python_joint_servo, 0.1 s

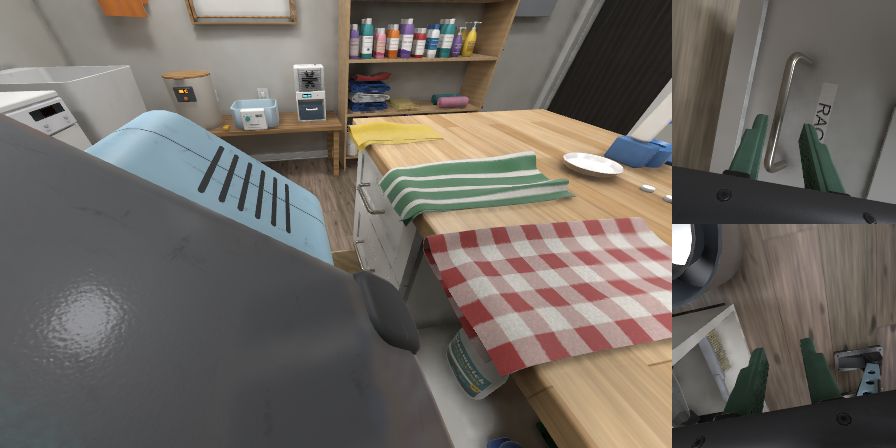R joints 49 109 -67 136 52 -37 -38, 240 -458 499, -1 -1 -100, -100 0 1, 31. L joints 2 43 -72 46 -87 -78 85, -40 537 278, 74 26 -62, 64 0 77, 30. Torso joints 151. Base. Head 80 40. Camera 213 84 1047, 13 75 -64, 98 -17 0
right.servo_j([0.854, 1.901, -1.173, 2.375, 0.908, -0.654, -0.656])
right.gripper.move(0.031)
left.servo_j([0.028, 0.758, -1.252, 0.806, -1.525, -1.368, 1.489])
left.gripper.move(0.030)
torso.move(0.151)
base.move(0.000, 0.000, 0.000)
head.move(1.396, 0.700)

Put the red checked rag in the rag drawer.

left.servo_j([-0.032, 0.881, -1.280, 1.032, -1.462, -1.396, 1.385])
